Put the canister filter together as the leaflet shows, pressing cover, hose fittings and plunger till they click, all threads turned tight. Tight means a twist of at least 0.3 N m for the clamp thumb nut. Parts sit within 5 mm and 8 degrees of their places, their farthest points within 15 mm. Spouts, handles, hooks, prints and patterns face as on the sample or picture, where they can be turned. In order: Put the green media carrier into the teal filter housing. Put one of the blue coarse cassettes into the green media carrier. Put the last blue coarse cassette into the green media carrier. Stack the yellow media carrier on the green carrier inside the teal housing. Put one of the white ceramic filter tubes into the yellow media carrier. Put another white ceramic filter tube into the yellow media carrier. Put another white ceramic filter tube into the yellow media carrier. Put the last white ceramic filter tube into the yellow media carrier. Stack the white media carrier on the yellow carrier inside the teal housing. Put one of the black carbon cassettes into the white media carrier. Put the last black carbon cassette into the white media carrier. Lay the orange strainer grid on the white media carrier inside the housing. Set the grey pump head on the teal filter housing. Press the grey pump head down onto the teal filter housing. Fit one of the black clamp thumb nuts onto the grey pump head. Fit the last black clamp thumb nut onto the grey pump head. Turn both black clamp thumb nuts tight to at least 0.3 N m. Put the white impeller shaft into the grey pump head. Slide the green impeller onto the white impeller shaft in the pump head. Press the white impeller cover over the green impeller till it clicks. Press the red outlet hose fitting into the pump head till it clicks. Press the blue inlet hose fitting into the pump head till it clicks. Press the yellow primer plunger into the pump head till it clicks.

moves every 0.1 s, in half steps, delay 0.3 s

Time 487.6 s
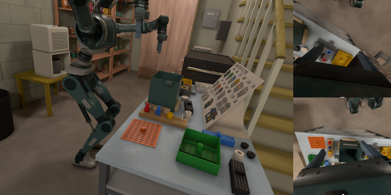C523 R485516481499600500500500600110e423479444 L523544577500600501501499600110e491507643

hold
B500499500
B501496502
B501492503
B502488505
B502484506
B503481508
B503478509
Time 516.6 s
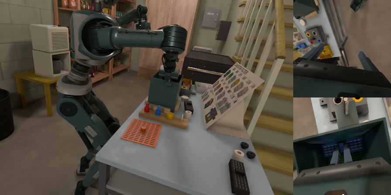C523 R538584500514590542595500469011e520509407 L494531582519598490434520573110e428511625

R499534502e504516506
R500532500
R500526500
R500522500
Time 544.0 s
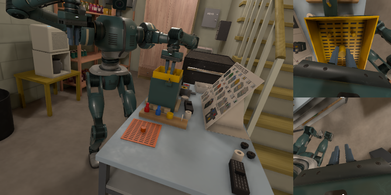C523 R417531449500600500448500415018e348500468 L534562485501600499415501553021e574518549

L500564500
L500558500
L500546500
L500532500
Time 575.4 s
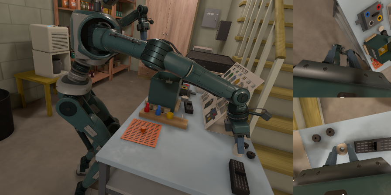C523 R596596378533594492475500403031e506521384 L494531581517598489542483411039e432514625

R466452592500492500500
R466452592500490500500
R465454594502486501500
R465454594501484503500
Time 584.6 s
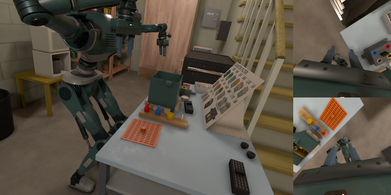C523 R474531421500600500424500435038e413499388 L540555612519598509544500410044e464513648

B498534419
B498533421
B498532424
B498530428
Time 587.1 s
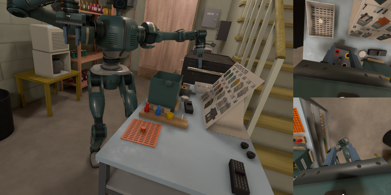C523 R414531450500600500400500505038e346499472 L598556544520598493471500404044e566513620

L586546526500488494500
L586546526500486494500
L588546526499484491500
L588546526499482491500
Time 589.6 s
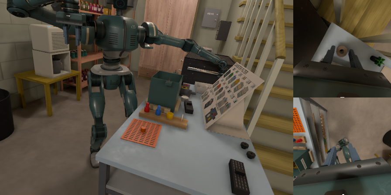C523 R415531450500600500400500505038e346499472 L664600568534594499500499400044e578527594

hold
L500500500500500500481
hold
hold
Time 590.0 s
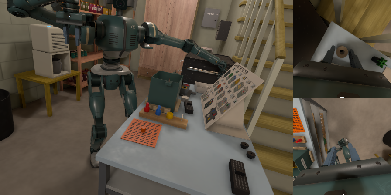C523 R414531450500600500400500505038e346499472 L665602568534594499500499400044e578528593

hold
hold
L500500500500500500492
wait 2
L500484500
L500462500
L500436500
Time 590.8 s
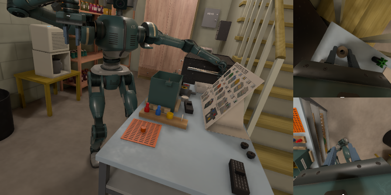C523 R415531450500600500400500505038e346499472 L665602568534594499500499400032e578528593

L496416499500502500500
L490404499500510500500
L484402497500522500500
L474404495500534500500
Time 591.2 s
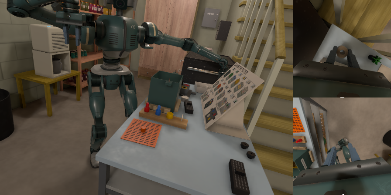C523 R415531450500600500400500505038e346499472 L665594568534594499500499400032e578525596

L462408493500542500500
L450416491500546500500
Re500500500 L442424490500548500500e475490548
L432438489499550502500
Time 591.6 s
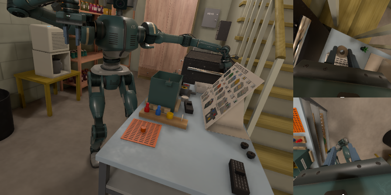C523 R415531450500600500400500505038e346499472 L661573567534594494485499401032e575518605

L422450488499552502500
L418462486499554502500
L416474486499558502500
L416484486499560502500
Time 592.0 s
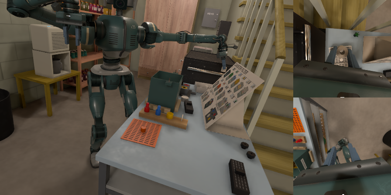C523 R415531450500600500400500505038e346499472 L648556566530594483451500413032e569515616

L415492488499560502500
L417498488499560502500e476506528
L419502489499560502500e477508524
L421506490499560502500e481504519
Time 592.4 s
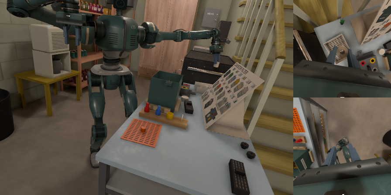C523 R415531450500600500400500505038e346499472 L630550563520594472419500441032e562514626

L423508490500562500500e484506516
L427510491500562500500e487508512
L428512494499562502500
L429512492501562503500
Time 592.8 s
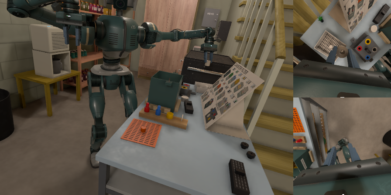C523 R415531450500600500400500505038e346499472 L612550561506594466401500483032e557514631

L429512490502562501500
L432510483500562500500
L436506478499562502500
L438502470499562502500e524508479
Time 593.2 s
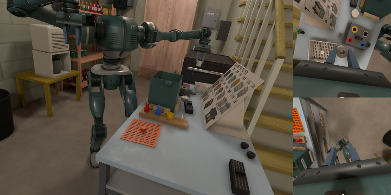C523 R415531450500600500400500505038e346498472 L596552559490594467405500530032e554516634

L442500467500562500500e528508474
L443498463500562500500e535506466
L444496459500562500500
L447494456500562500500
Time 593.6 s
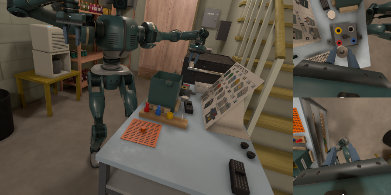C523 R414531450500600500400500505038e346499472 L582553555476594475429500570032e557516631

L448494454500560500500
L449492453500560500500
L450490449500560500500
L451490445500558500500
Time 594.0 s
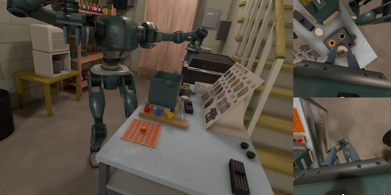C523 R415531450500600500400500505038e346499472 L570553546468594489469500595032e565517622

L449490444500558500500
L448490442499556502500
L448490437499554502500
L447492433500552500500
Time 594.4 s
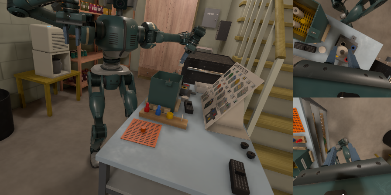C523 R415531450500600500400500505038e346499472 L560551537467594503509500600032e575517606

L446494430500552500500e509492382
L444496430500550500500e499488381
L442502429500546500500e489478386
L445514432500542500500e482466400
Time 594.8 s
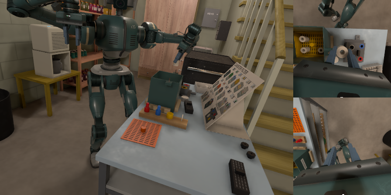C523 R415531450500600500400500505038e346499472 L547549521472594518554500584032e581517582

L451522439498538499500e477474414
L468528459497528501500
L486528480499518502500
L496518492500508500500
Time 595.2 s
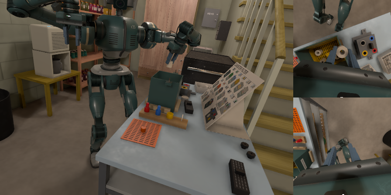C523 R414531450500600500400500505038e346499472 L535549506481594528580499560032e579512557

hold
hold
hold
L501518503
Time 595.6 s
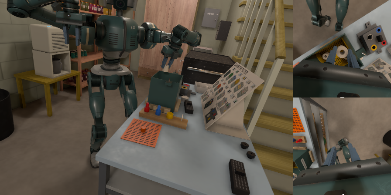C523 R415531450500600500400500505038e346499472 L530555500485594530589499546032e576512548

L501538503
L500554500498500499500
L500562500
L500568500
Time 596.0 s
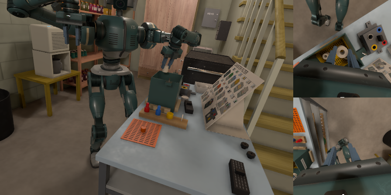C523 R414531450500600500400500505038e346499472 L530556500485594530589499546032e576513548

L500568500
L500562500
L500554500
L500540500
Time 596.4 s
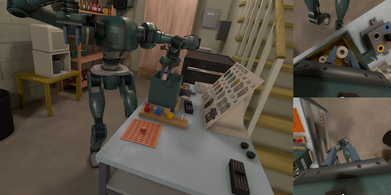C523 R414531450500600500400500505038e346499472 L530569500485594530589499546032e577519549

L500528500
L500524500e500500500
L500522500e499500497
L501520498
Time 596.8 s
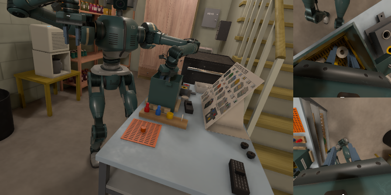C523 R415531450500600500400500505038e346499472 L530581500485594530589499546032e577524549

L500520500
L500512500
hold
hold
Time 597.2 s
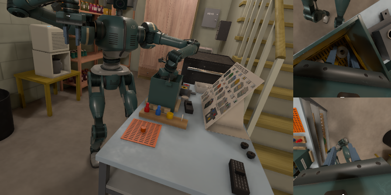C523 R414531450500600500400500505038e346499472 L530586500485594529589499546032e576525548

L500502500500502500510
L500502500500500500507
L499502502500500500500
hold
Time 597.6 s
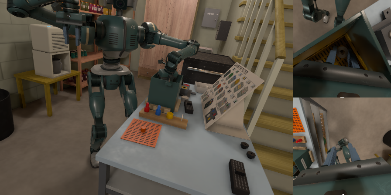C523 R414531450500600500400500505038e346499472 L530588500485594529589499546032e576526548

hold
hold
L501482498
L501460498
L500432500
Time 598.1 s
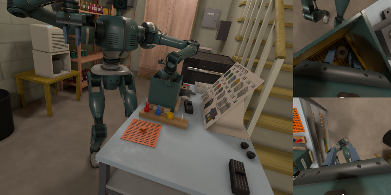C523 R414531450500600500400500505038e346499472 L530588500486594529589499546039e576526548

L501412503
L503398503501498498500
L507396505501494498494
L516404508499486496500
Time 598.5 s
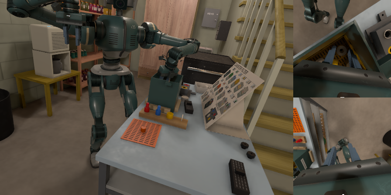C523 R415531450500600500400500505038e346499472 L530580500486594529589499546039e577523549

L525420513501478492500e505458523
L537454521501476492500
L550486528501476492500
L567506538501470492500
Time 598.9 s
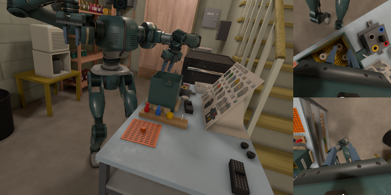C523 R414531450500600500400500505038e346499472 L532558501486595528586498551033e577514551

L582512545500464489500
L586514551499458485500
L586514551499456485500
L582514550498452487500
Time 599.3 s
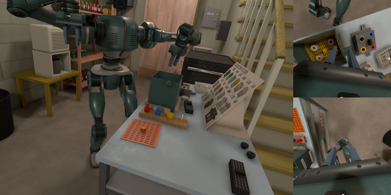C523 R414531450500600500400500505038e346499472 L543552507487596525574493567033e580511562

L580512549498448487500
L578508548498448487500
L575508547498446487500
L572508548498444487500
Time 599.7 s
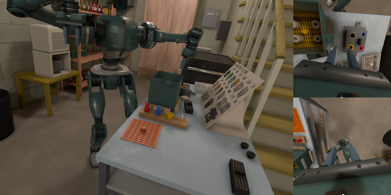C523 R414531450500600500400500505038e346499472 L562555518488597520546488588033e581514581

L572506548498444487500
L570506548496442488500
L568506547495442490500
L568504549494442492500
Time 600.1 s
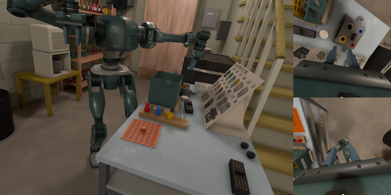C523 R414531450500600500400500505038e346499472 L576557528490598514511487599033e578516596

L567502551494442492500
L566502553496442492500
L566502553496442494500
Re500500500 L566500555493444495500e484510528
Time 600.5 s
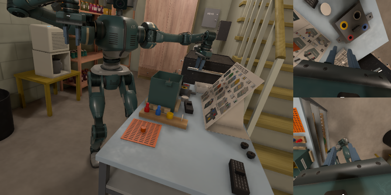C523 R415531450500600500400500505038e346499472 L594558540493600507461491592033e574517607

L568498560493446495500
L568500562493448495500
L566506561494450498500
L558532554494454500500
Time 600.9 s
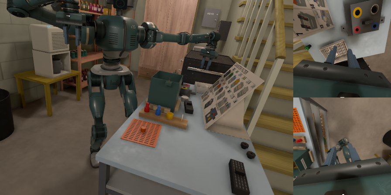C523 R415531450500600500400500505038e346499472 L606558550495600501429496570033e571518614

L548560544494456500500
L534584531496458499500
L521596518496460499500e494506506
L512598508494464500500e495508502
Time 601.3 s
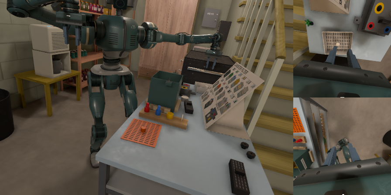C523 R414531450500600500400500505038e346499472 L622561564498600494406500533033e568519618

L507592505494468500500e501504498
L503570503496478501500e504500495
L500546500497486501500
L500522500
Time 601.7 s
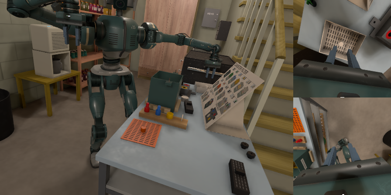C523 R414531450500600500400500505038e346499472 L628581569500599490400500503033e567520619

L500506500
hold
hold
L501512498
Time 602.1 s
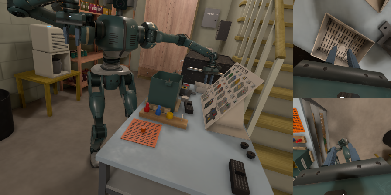C523 R415531450500600500400500505038e346499472 L629592569501599488400500491033e568520618

L501524498
L498530499
L498530499
L500526500
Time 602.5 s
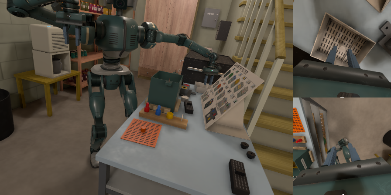C523 R414531450500600500400500505038e346499472 L629594569501599488400500491033e568520618

L502518501
L500510500
hold
L500500500
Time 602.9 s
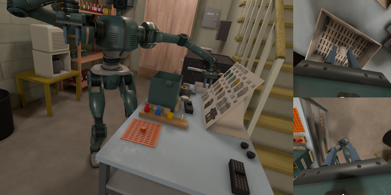C523 R415531450500600500400500505038e346498472 L629600569501599488400500491033e569520616

L500500500500498500480
hold
hold
hold
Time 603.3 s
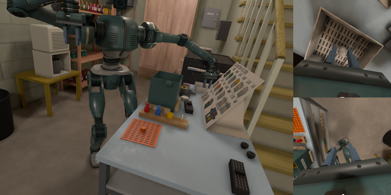C523 R414531450500600500400500505038e346498472 L629601569501599488400500491033e570520616

hold
hold
hold
hold
hold
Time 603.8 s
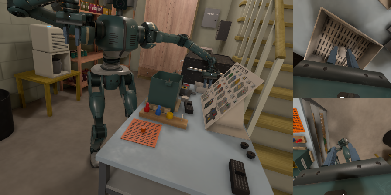C523 R415531450500600500400500505038e346498472 L629601569501599488400500490025e570520616

hold
L500482500500500500490
L500462500
L498436499
L497414497
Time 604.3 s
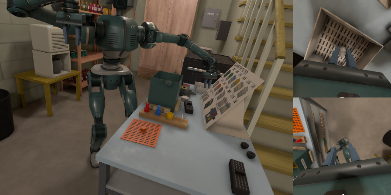C523 R415531450500600500400500505038e346498472 L628601569501599488400500490021e570520616

L493400491e488504515
L485398482500502500500e495506509
L478400473e496502505
L471404462500504500500e504498495
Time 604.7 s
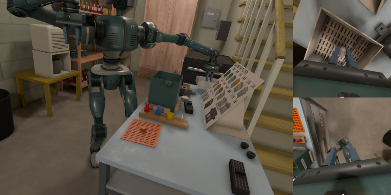C523 R415531450500600500400500505038e346498472 L628585569501599488400500490021e567519619

L460414450500514500500e511496487
L451426441500524500500e513496481
L445440432500530500500e517496476
L441452427499532502500
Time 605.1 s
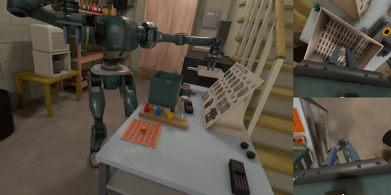C523 R415531450500600500400500505038e346498472 L622563562501599488400500493021e567520620

L438468423499534502500
L434478422500538500500
L434486422500542500500
L434490422499544502500
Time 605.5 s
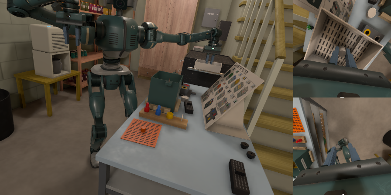C523 R415531450500600500400500505038e346499472 L610551547498599488401500516021e570519615

L435494425499548502500
L435496426500550500500
L431494430500550500500
L430492433500550500500
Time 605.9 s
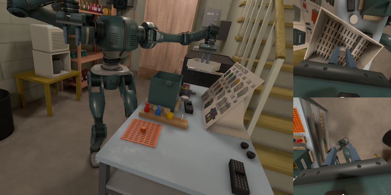C523 R415531450500600500400500505038e346499472 L595548530494599489412500547021e575517606

L426492438500550500500e513486445
L423492441499548502500e510482440
L420490443499546502500e508482435
L417490446500546500500
